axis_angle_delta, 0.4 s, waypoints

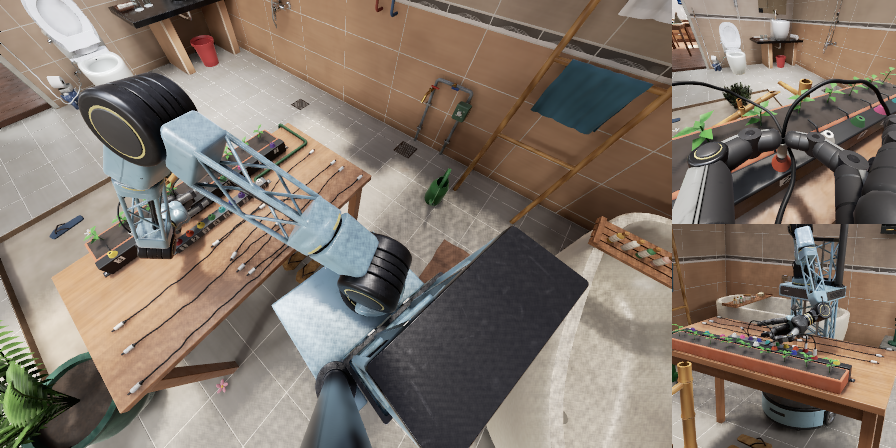R 792 338 112, 90 -31 -32, -33 -95 0, 3, tips 0 -15 159, 30 125 157, 0 11 161, -30 125 157. Base. Camera -8 163 830, 39 -30 -87, -61 -79 0

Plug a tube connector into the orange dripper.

position: -0.5 0.3 -0.4; gripper: 0.0; thumb: 0.0 2.2 -1.6; index: 0.0 -0.7 0.6; middle: 0.0 -3.3 -2.7; ring: 0.0 -0.8 0.7
base: 0.0 0.0 0.0
